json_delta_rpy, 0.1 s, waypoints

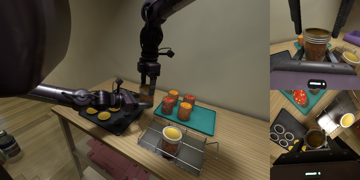R 285 -372 216, 0 0 -100, -100 -10 0, 81. L 285 -375 148, 12 -98 -18, -99 -12 0, 69. Base. Camera -192 -202 476, 85 -21 -48, -22 -98 3

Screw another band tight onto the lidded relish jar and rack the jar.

{"right": {"position": {"x": -0.5, "y": 0.6, "z": -0.2}, "rotation": {"roll": 0.2, "pitch": 0.3, "yaw": 0.0}}, "left": {"position": {"x": -0.4, "y": -0.3, "z": 0.5}, "rotation": {"roll": -0.1, "pitch": -0.2, "yaw": -0.3}, "grip": 0.52}, "base": {"forward": 0.4, "left": 0.0, "turn_left": 0.0}}
